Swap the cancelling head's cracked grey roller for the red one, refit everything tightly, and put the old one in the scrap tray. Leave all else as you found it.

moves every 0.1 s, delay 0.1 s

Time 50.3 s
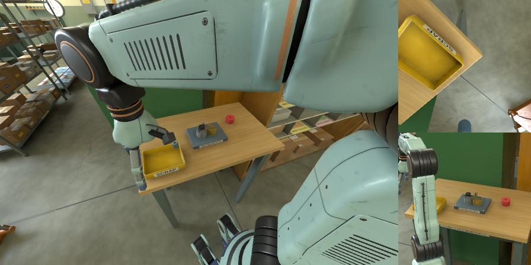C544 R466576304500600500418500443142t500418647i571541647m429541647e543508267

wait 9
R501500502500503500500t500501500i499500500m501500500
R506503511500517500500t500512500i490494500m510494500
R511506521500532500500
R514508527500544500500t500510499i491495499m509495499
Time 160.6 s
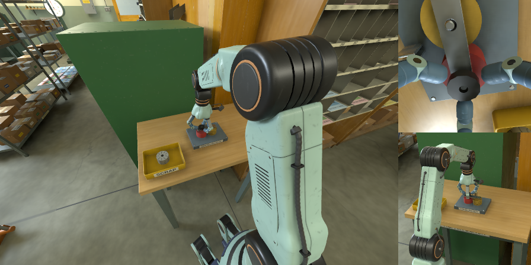C544 R504613375500600500463500407037t500473633i523513632m477513632e527519298

Rt500505500i496498500m504498500
Rt500501500i496498500m504497500
Rt500498499i496498500m499500500
Rt500499499i500499500m500499500
Rt500505497i494496496m507496496
Rt500511495i488493491m514492491
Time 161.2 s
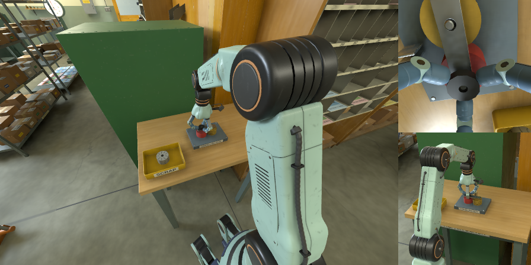C544 R504613375500600500463500407029t500476632i518510633m480511633e527519298

R500500500500504500500t500509495i489494492m512493492
R500500500500524500500t500509496i488493492m513492492
R500499500500547500500
R500499500500557500500t500509495i487493491m513492491
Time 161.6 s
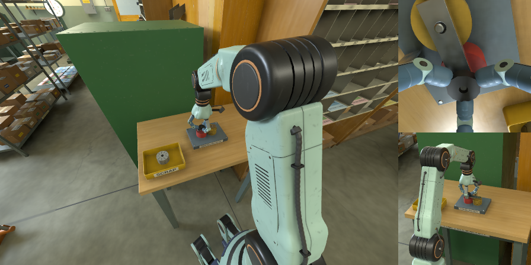C544 R504613375500600500441500419025t500478632i517510631m482511632e527519298

R500500500500559500500t500511494i485492490m515491490
R501500500500559500500t500512493i483491489m517490488
R501499500499560501500t500512493i483491488m517489487
R500499500499560501500
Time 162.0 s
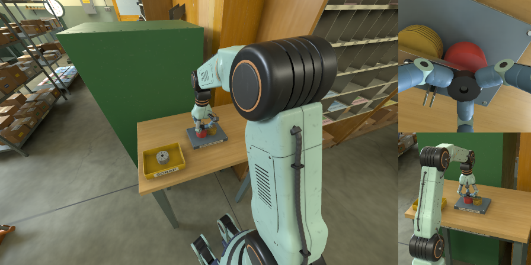C544 R504613375500600501400500494025t500479631i517510631m482511632e527519298

R501500500500560500500
R501500500500560500500
R501499499500559501500
R501499499500560501500
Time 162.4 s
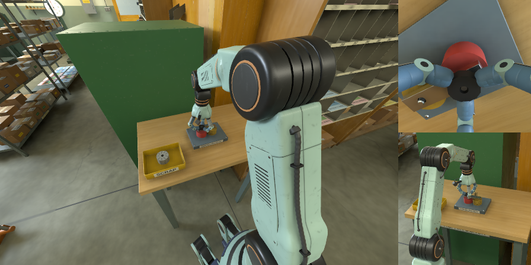C544 R504614375500600500433500574025t500479631i517510631m482511632e527519298

R501499499500559500500
R501499499500560500500
R501500499500559501500
R501500499500559501500
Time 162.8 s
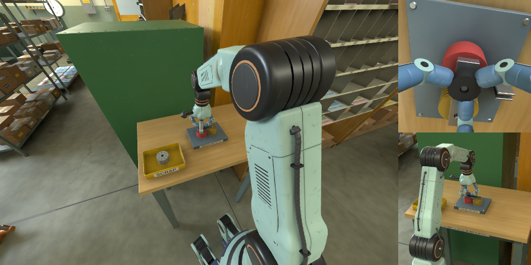C544 R504614375500600500526500596025t500479631i517510631m483511631e527519298

R501499499500558501500
R501499499500547500500
R500499499500535500500
R500499499500529500500i481492487
